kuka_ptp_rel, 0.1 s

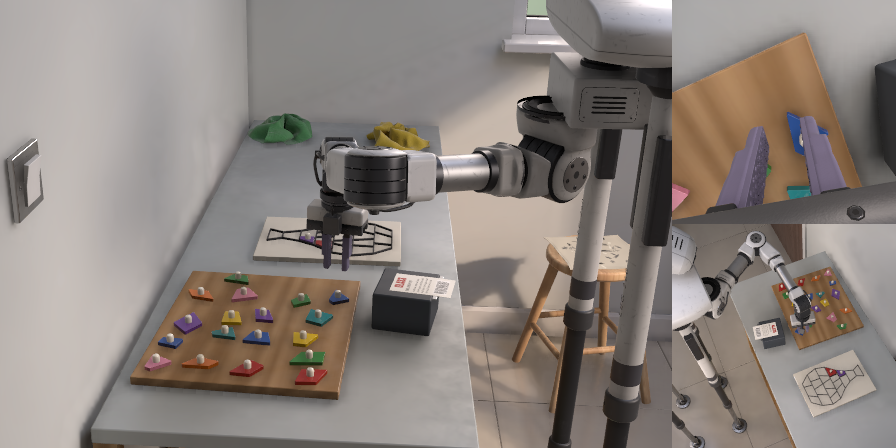R joints -38 97 100 125 90 77 19, 604 -156 79, 1 0 -100, -96 26 -1, 26. Torso joints 611. Base. Camera 579 1520 851, 2 -92 -38, -100 -2 2

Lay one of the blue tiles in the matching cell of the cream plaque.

PTP_REL {A1 -1.68, A2 0.24, A3 0.11, A4 0.96, A5 0.12, A6 -0.16, A7 5.01}
